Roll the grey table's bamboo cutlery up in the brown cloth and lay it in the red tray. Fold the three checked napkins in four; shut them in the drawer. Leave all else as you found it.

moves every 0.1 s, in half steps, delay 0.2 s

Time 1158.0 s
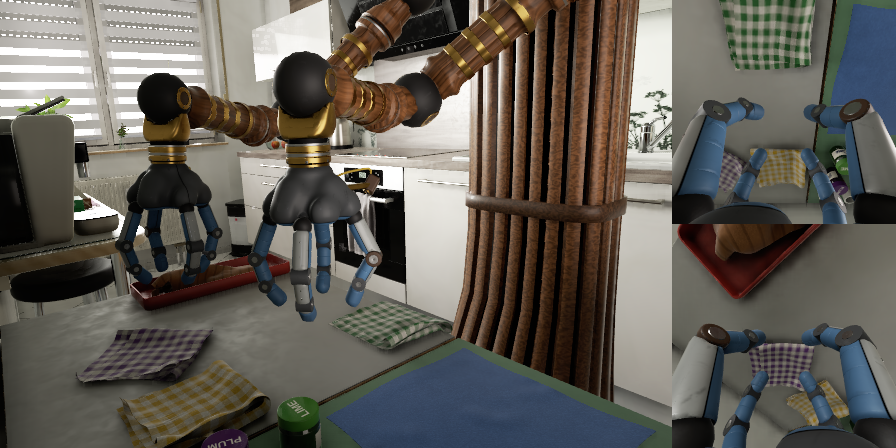C513 R426559437494600496570501428078t500451679i548500679m500548679r452500679e473497539 L487559400499600498599501485084t500551679i552500679m500448679r448500679e542492496

R501510467 L449506463e463474423
R503510466500498500500 L447508462e466472419
R503510466500498498500 L446510464
R501512467500500498500 L446512466
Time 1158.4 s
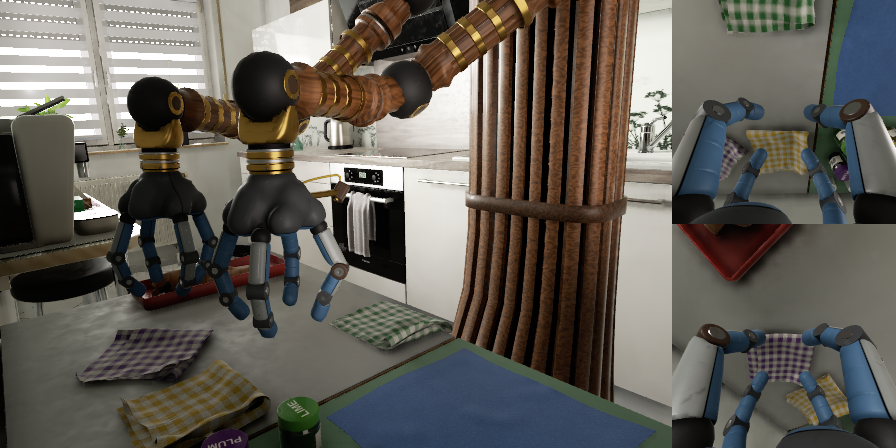C513 R426561429495600496570501428078t500451679i548500679m500548679r452500679e473494531 L475560391498600498599501485084t500551679i552500679m500448679r448500679e535487485

R500512469 L449516469
R500512471500500500500 L453518472
R501516476 L458518477
R500520480500500500500 L464522484
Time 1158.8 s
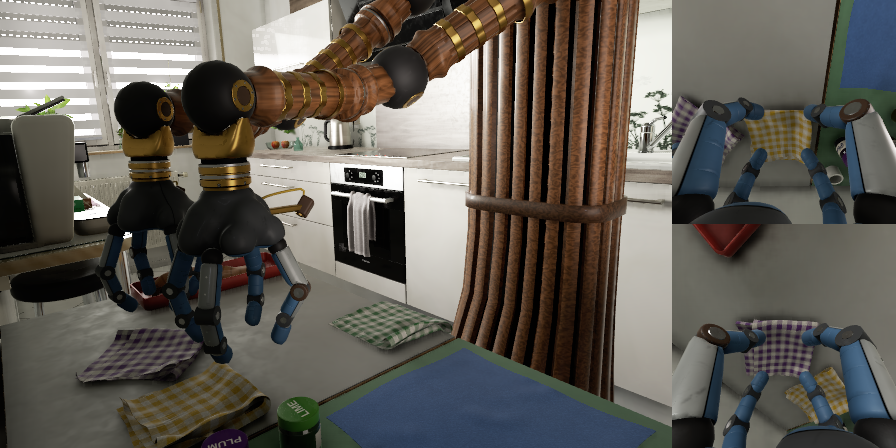C513 R426564421496600497570501429078t500451679i548500679m500548679r452500679e473489522 L463563383498600498599501485084t500551679i552500679m500448679r448500679e530482471

R501526488500500498500 L471528490500500502500
R499534494500500498500 L478532495
R500542498 L486540499502500500500
R502542500500500500500 L491542502
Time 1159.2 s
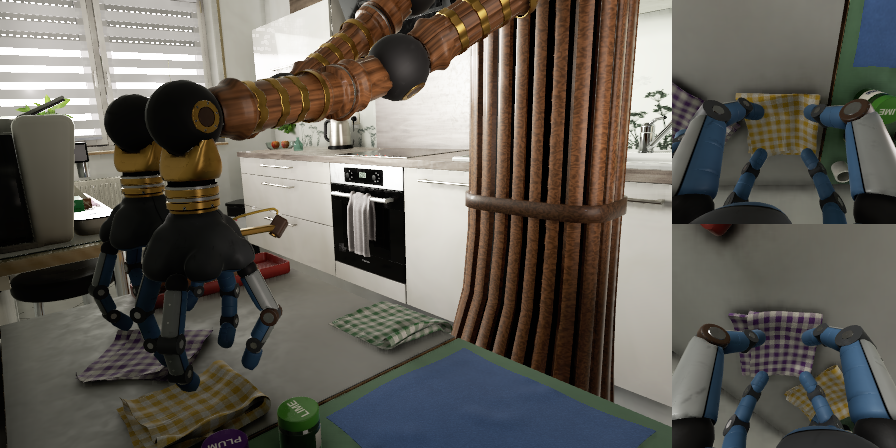C513 R426569416498600498570500429078t500451679i548500679m500548679r452500679e474486514 L455569378499600498599501485084t500551679i552500679m500448679r448500679e529479459

R502534502500500498500 L497532503500500500500
R503520505 L501520504
R505508507 L503508505
hold
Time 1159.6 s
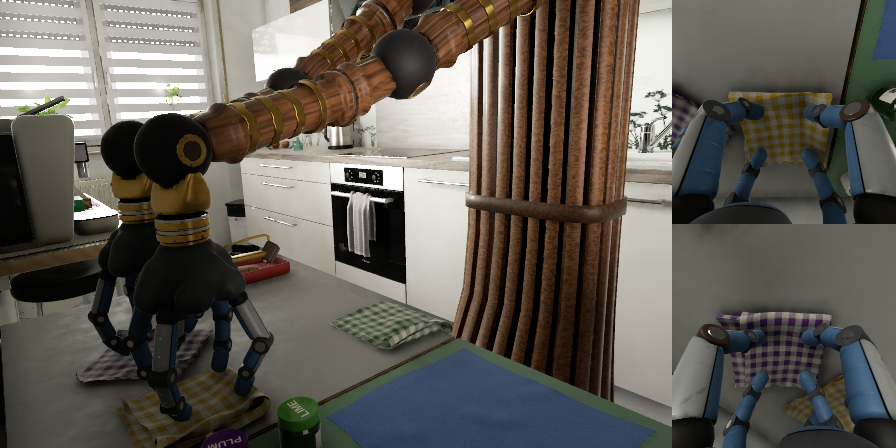C513 R425578415499600499570500429078t500451679i548500679m500548679r452500679e477484507 L453578377499600499599500485084t500551679i552500679m500448679r448500679e530478449

hold
hold
R505502507 L505502505
R505510507 L505510505
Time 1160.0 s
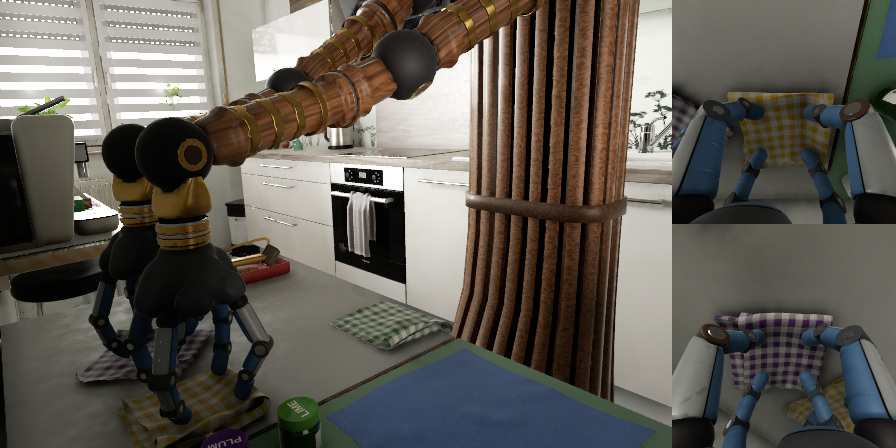C513 R425578415499600499570500429078t500451679i548500679m500548679r452500679e477484507 L453578378499600499599501485084t500551679i552500679m500448679r448500679e530479449

R504514509 L505514505
R504510509 L507512504
R504504509 L507506506
R504504509 L505504505
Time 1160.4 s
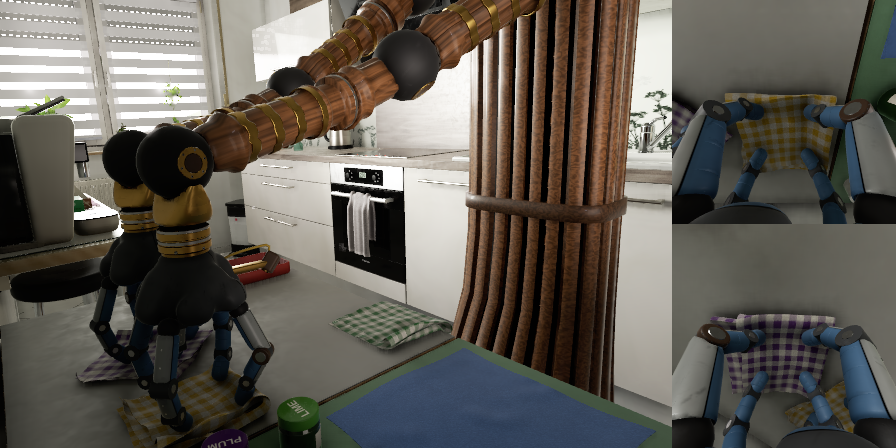C513 R425581415499600499570500429078t500451679i548500678m500548679r452500679e478484506 L453581378499600499599501485084t500551679i552500679m500448679r448500679e530479448

hold
Ri501501501
hold
L505502505i501499500
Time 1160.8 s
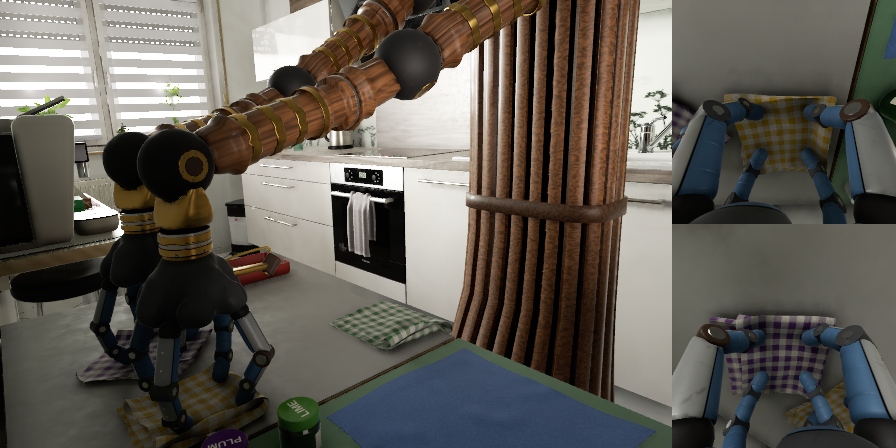C513 R425581415499600499570500429077t500451679i548500678m500548679r452500679e479483505 L453581378499600499599501485083t500551679i551500679m500448679r448500679e531479447

R506506511 L507502506t500501500
R509504514500502500500 L509502508
R512504521500506500500 L510502510
R515506528500510500500i503500501r500500499 L514502511
R518506532500512500500 L519502516
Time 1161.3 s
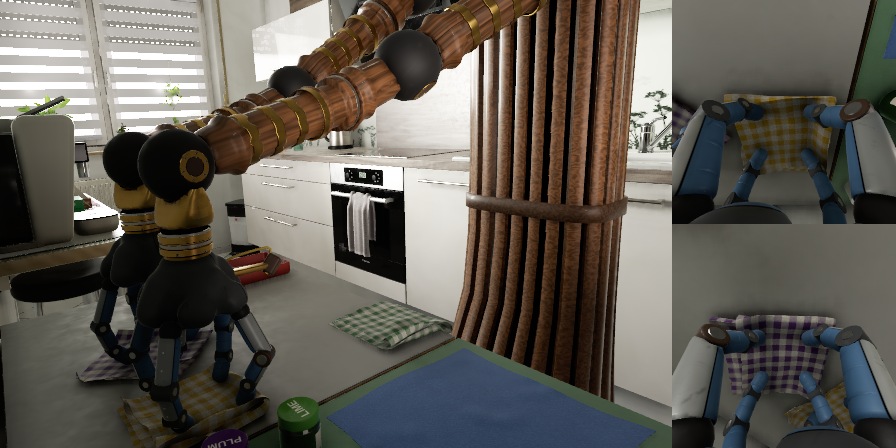C513 R425581415499600499570500428077t500452679i547500678m500548679r451500679e478484506 L453581378499600499599501485084t500552679i551500678m500448679r448500679e531479448

R521506537500514500500 L521502517500500498500m501500500
R522506539500514500500i505500502m501500501 L521502517i502501501
R523506538500514500500r500500501 L519504516
R525508536502514498500 L519504516
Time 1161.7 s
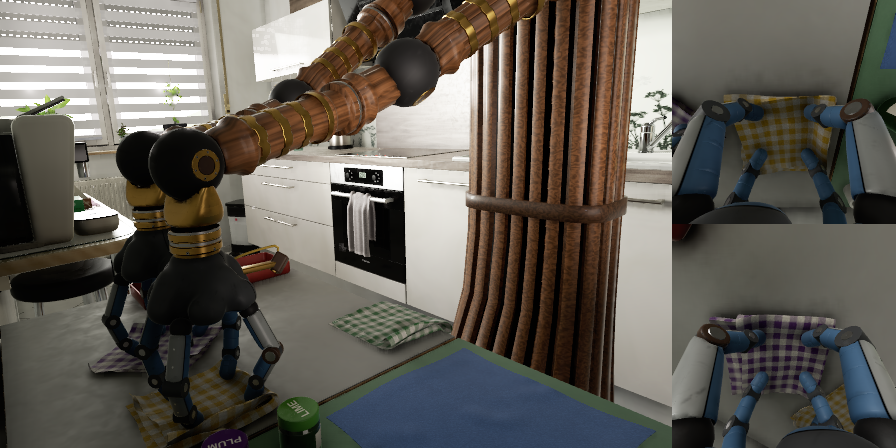C513 R428581420499600499563500422077t500452679i547500678m499548679r451500678e478491515 L456581380499600499599501485084t500552679i551499678m500448679r448500679e531482452

R525508536502516498500i505499501m501500500 L521504517
R525508536500516500500i505499501 L521504517
R525508534502514500500 L519504516500500498500
R528508532502514500500 L519504516i502501501m501501500
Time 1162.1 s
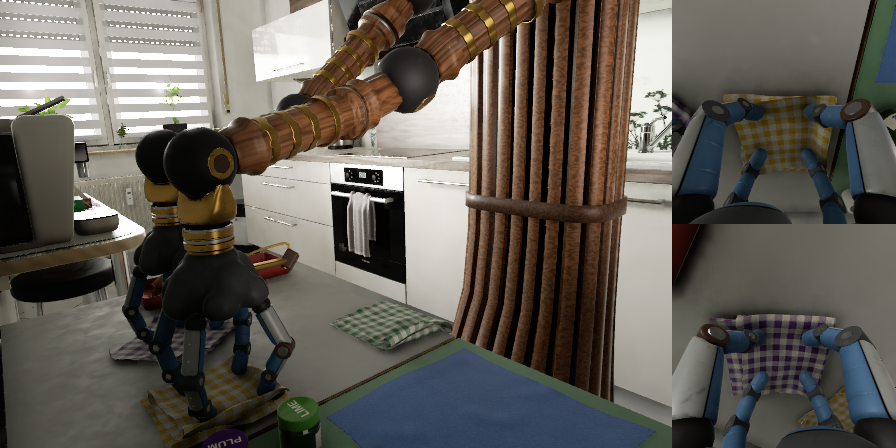C513 R433581427499600500553500415077t500452679i548501679m500548679r451500679e480498523 L459581382499600499599501485084t500552679i552499679m500448679r448500679e532485458

R530508533502516498500m501500500 L521506519
R527508534500516498500 L521506519
R530508533500516500500 L521506519m500501500
R530508533502516500500m501501500 L521506517i502501501r501500500
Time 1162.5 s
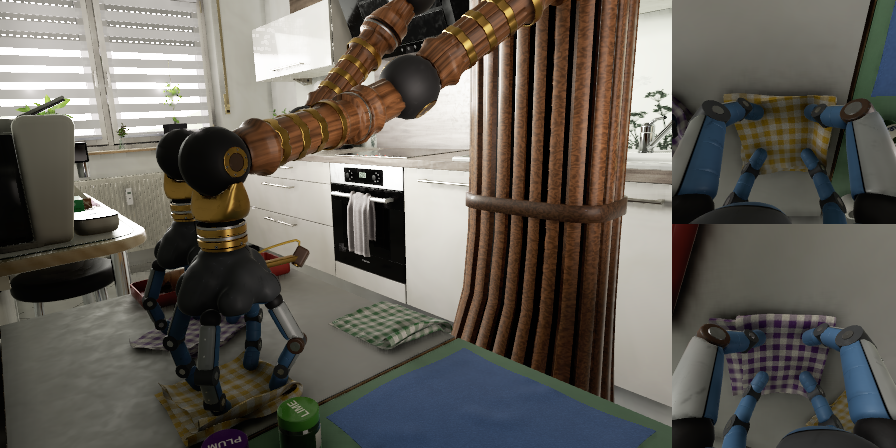C513 R439581434500600500542500409077t500452679i549500679m500548679r451500679e484506533 L463581385499600500599501486084t500552679i551500679m500448679r448500679e534488465

R530508531502516500500 L521506517
R528508531502516500500 L521506517
R530508531502514498500 L521506519
R528508532500514500500 L521506519
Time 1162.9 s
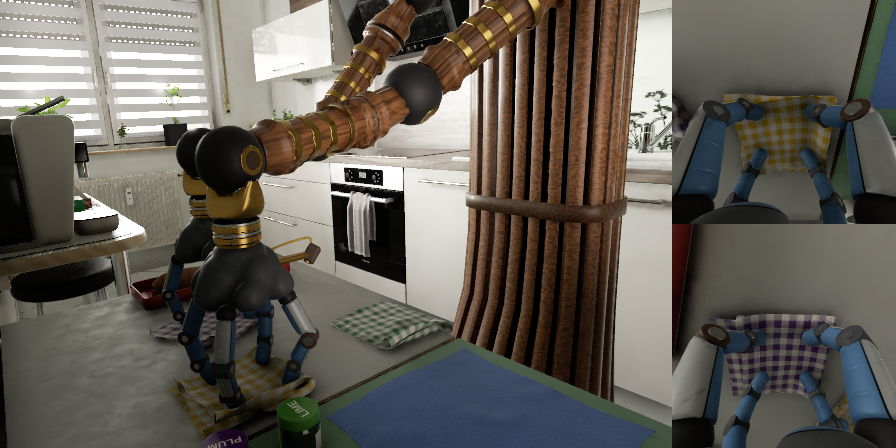C513 R444581439499600500531500405078t500452679i549500679m500549679r451500679e488511537 L467581388499600500599501485084t500552679i551500679m500448679r448500679e536490468

R530508533500516500500 L521506519i503502501
R530508533502516500500 L521506519t500499500i503502500
R530508531502516498500r500499500 L519506516t500499500m501500500
R528508531502516498500 L519506516
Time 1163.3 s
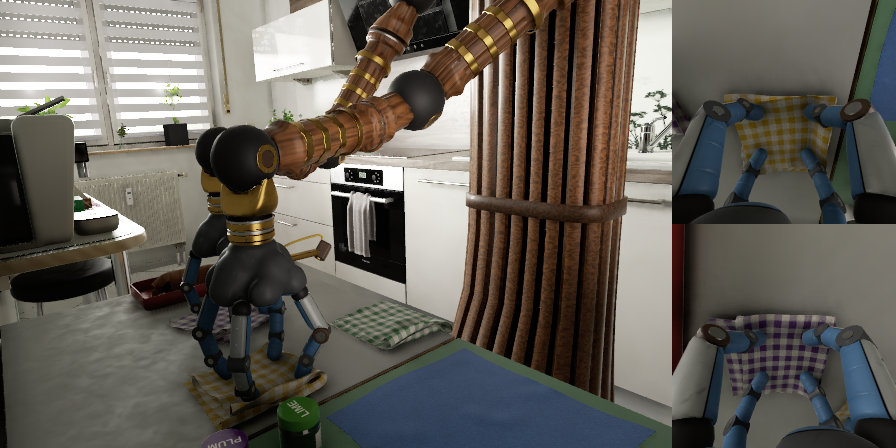C513 R450581446499600499519500402078t500452679i549500679m501549679r451500679e496518544 L471581391499600500599501485083t500552679i551500679m500449679r448500679e539494474

R528508531502516500500t500499501m500499500r500499500 L519506516t500501500
R530508533502516500500 L521508517i502500501
R530508533500516500500r500499500 L521508517
R530508531500514500500m499499500 L519508518
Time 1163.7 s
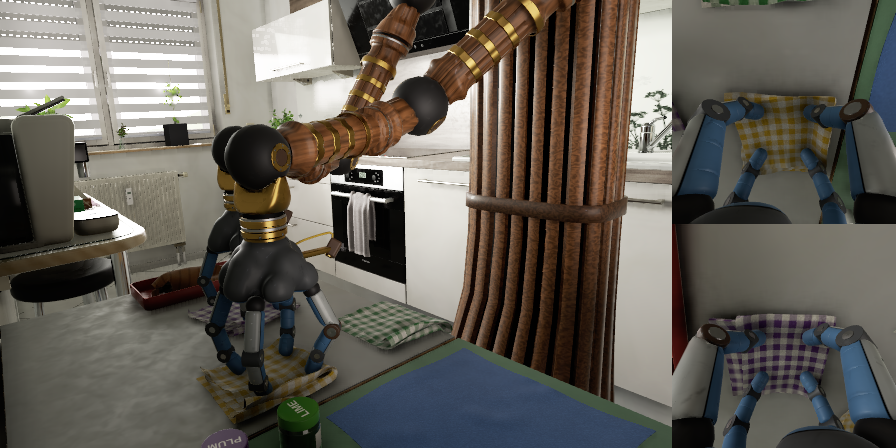C513 R456581452499600500506500400078t500452679i549500679m501549679r452500679e504522548 L474581394499600499599501485083t500551679i552501679m500448679r448500679e541496478

R530508531502510500500r500499499 L517508516
R531508529 L517506516
R529508529502504500500 L519506516r500501499
R531508529m501500500r500501501 L519508516
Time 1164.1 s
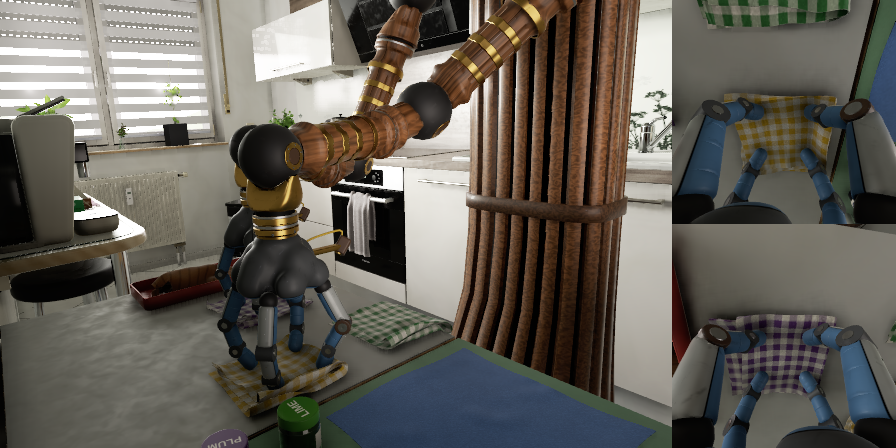C513 R461581457499600500497500400077t500452679i549500679m500548679r452499679e511526551 L477581397499600500599501485083t500552679i552500679m500448679r448500679e543498481

R530508531500502500500i503499502 L517508514
R533508529500502500500 L517506514r499500500
R533508527t500498500m500501500 L517506514m500500501r500500501
R533508527502502500500i504498501 L517506516
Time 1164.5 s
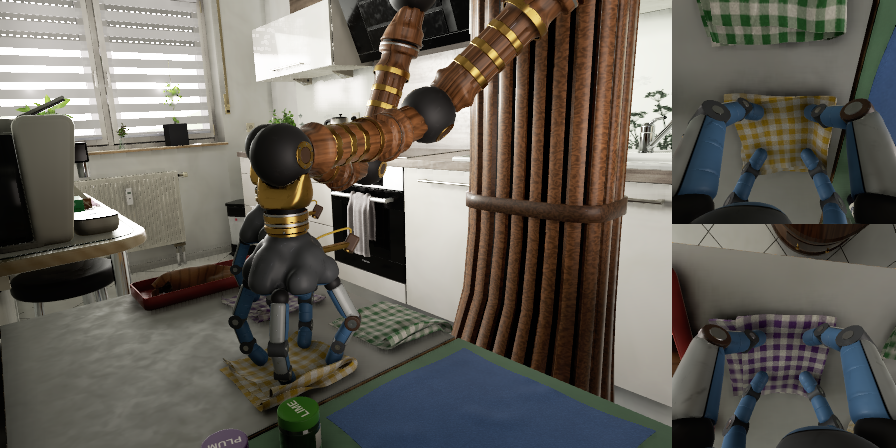C513 R467581462499600500495500400077t500452679i549501679m500548679r452500679e520530554 L481581399499600500599501485083t500552679i552500679m500448679r449500678e546500484

R533508527502504500500 L517506516
R533508527r499500500 L517506514m501500500
R533506527500502500500 L516506514
R533506525500502500500m500499500 L516506514r500499500
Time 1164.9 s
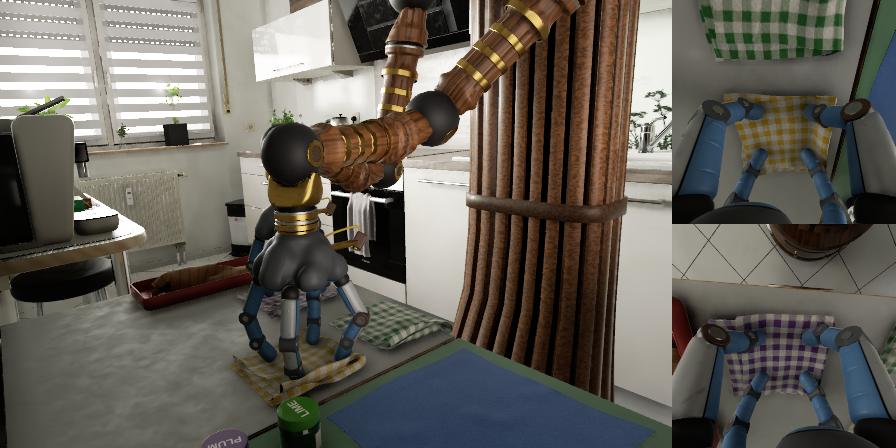C513 R474581468500600500493500400078t500451679i548500679m500549679r452500679e531532555 L484581401499600500599501485084t500552679i552500679m499448679r448500679e549502487

R533506525502502500500i504499501 L516506514
R533508525502502500500i504499501 L516506514
R530506523502502500500 L514506513i502500501
R526506520502502500500 L512506511
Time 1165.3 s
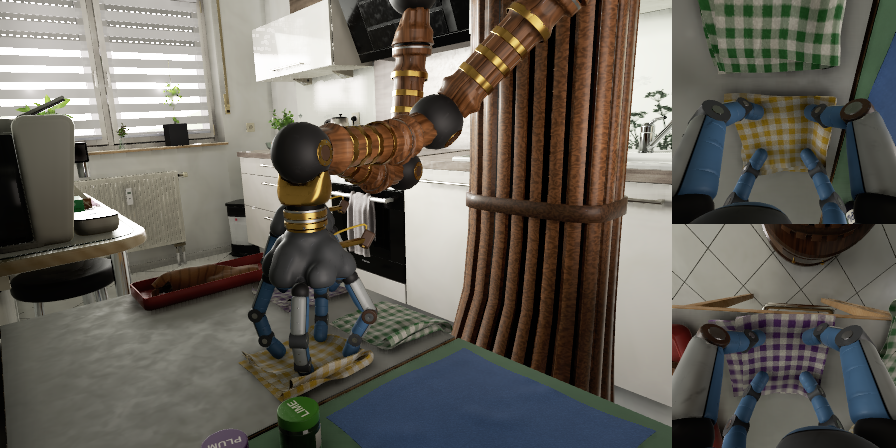C513 R481581472500600500491500400078t500451679i549499679m500548679r452500679e544534555 L487581404499600500599501485084t500552679i552500679m500448679r448500679e551503489

R519508516 L508506510r500501500
R514506511 L507506508
R507506508i503500501m500501500 Lm501500500
R503506505500500500500t500501500
